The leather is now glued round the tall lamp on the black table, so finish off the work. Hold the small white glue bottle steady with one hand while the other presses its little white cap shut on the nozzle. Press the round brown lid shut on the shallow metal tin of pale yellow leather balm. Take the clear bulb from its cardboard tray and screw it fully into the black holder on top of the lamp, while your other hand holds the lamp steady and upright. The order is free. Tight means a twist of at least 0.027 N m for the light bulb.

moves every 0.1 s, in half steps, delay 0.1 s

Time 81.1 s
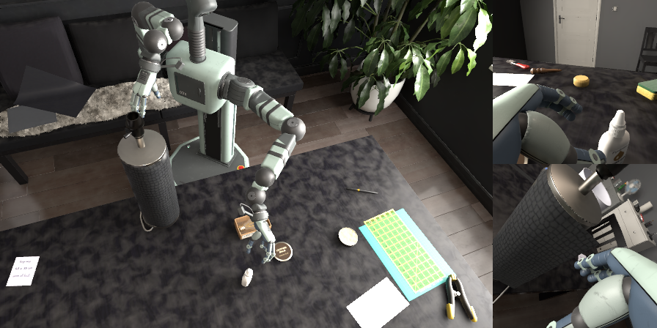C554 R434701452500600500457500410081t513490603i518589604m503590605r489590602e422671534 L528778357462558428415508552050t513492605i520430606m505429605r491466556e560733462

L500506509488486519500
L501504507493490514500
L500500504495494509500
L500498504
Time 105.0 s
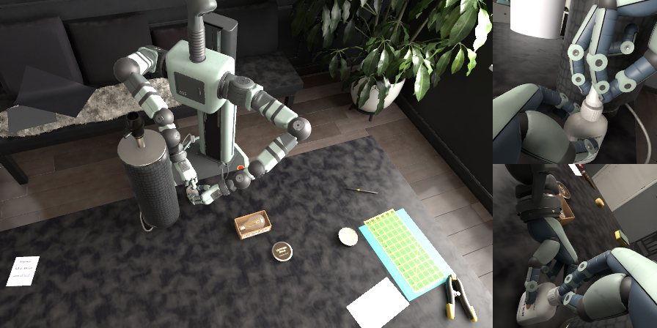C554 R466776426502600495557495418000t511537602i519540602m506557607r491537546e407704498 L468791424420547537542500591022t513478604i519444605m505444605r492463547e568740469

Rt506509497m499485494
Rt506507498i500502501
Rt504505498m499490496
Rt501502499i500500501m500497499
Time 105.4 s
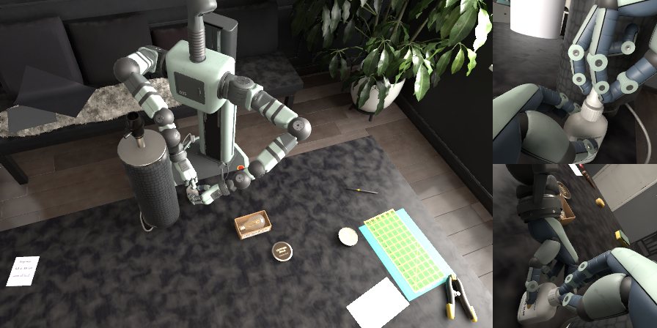C554 R466776426502600495557495418000t511535603i519540602m506556607r491537546e407704498 L468791424420547537542500591022t512478604i519444605m505444605r492463547e568739469

R499500502t500501499i500501500m500501500
Rt500500499
Rt501500500i500502500m500501500
Rt501500500i500502500m500501500
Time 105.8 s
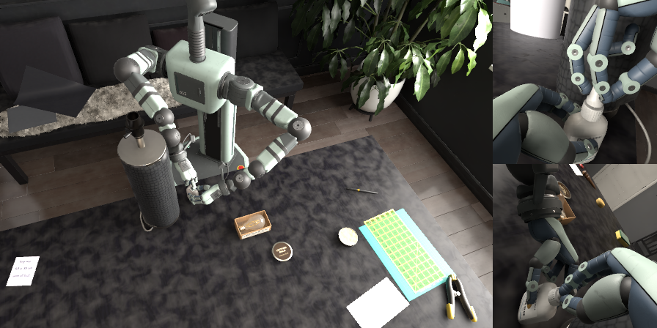C554 R466776426502600495557495418003t510534603i518540602m505558607r491537546e407703498 L468791424420547537542500591022t512478604i519444605m505444605r492463547e568739469

Rt501497500i501505501m501503500
Rt501491501i501514502m500506499r500499503
Rt502487501i502522503m500507498r500499504
Rt502488501i501523502m500503498r500499504
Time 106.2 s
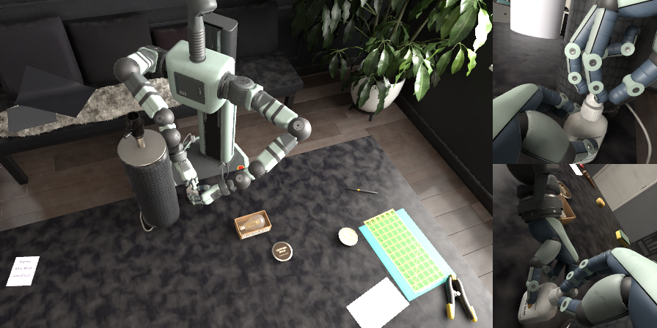C554 R466776426502600495557495418015t511528603i519549603m506563607r492536548e407703498 L468791424420547537542500591022t512478604i519444605m505444605r492463547e568739469

Rm500499499r500499505 Lt500486497m500505498
Ri500501501m500497500r500499504
Ri500495501m500496500r500499504
R498496504
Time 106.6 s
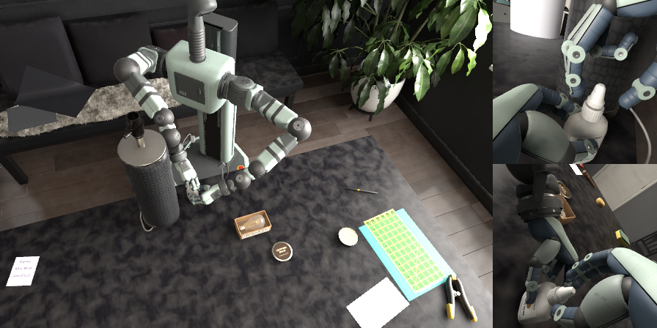C554 R466776425502600495557495418031t513519604i520563606m506562605r492534554e407704498 L468791424420547537542500591022t512478604i520445605m506444605r492463547e568739469

R498492504
R499484502
R500476500
R500472500t500499501
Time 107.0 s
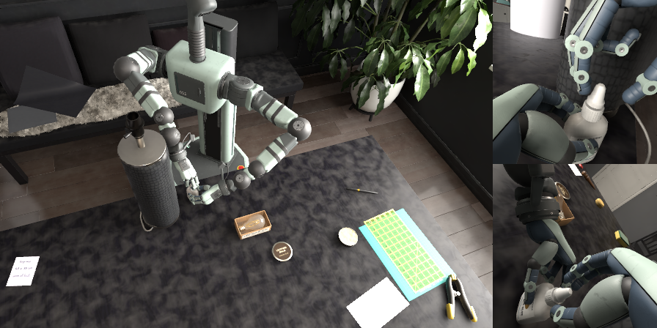C554 R466774425502600495557495418029t513519604i520561606m506561605r492534555e407703498 L468791424420547537542500591022t512478604i520445605m506444605r492463547e568739469

R501472503
R501472503
R501476503
R499484502
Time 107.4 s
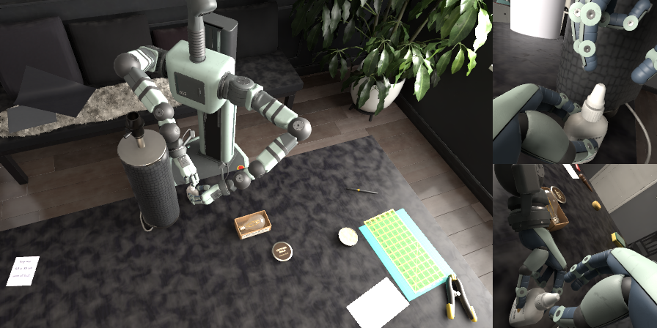C554 R466768425502600495557495418030t512518605i520561606m506561605r492534555e408700500 L468791424420547537542500591022t512478604i520445605m506444605r492463547e568739469

hold
hold
R499500502
Rt505503500i500504500m500501500
Rt526515497i501522499m500510502r500499507
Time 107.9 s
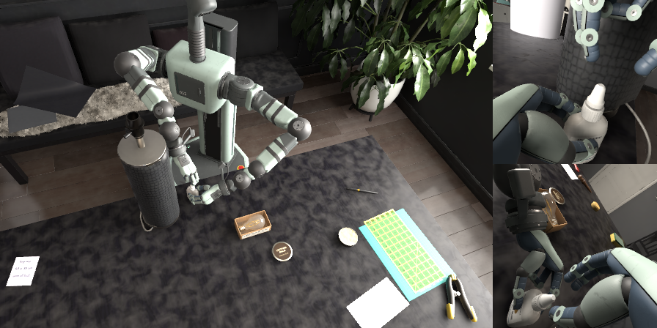C554 R466767425502600495557495418030t514518605i520562606m506561605r492534555e408699500 L468791424420547537542500591022t512478604i520445605m506444605r492463547e568739469

Rt541532486i502540491m500538500r498509531
Rt538546472i502546482m499553490r495546544
Rt514552463i501536478m498552479r494582521
Rt491542469i500519485r495573497
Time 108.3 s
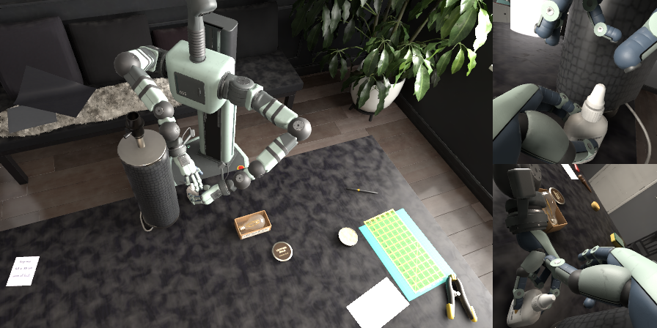C554 R466767425502600495557495418036t562564579i522611590m505614598r486578602e408699500 L468791424420547537542500591022t512478604i520445605m506444605r492463547e568739469

Rt489521484i500507494m499509493r499540484
Rt492507496i499497503m499498501
Rt498493506i494480516m499476514r501497502
Rt494481511i492454523m499439511r502458514
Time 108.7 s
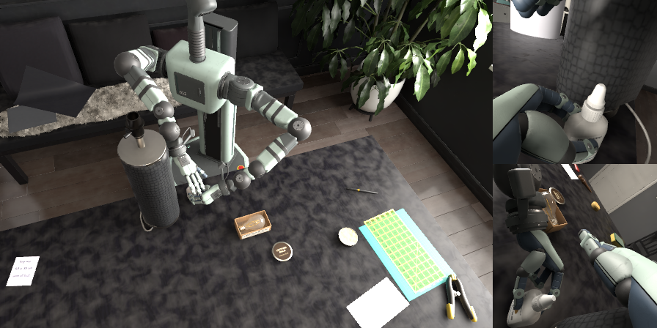C554 R466767425502600495557495418021t550585564i521615587m504622592r485617587e408699500 L468791424420547537542500591022t512478604i520445605m506444605r492463547e568739469

Rt485470509i494433516m501421480r505425496 Lt501486496
Rt475463499i498447505m502442462r506429464
Rt477469494i500470498m502475466r504462457
Rt485482495i500493499
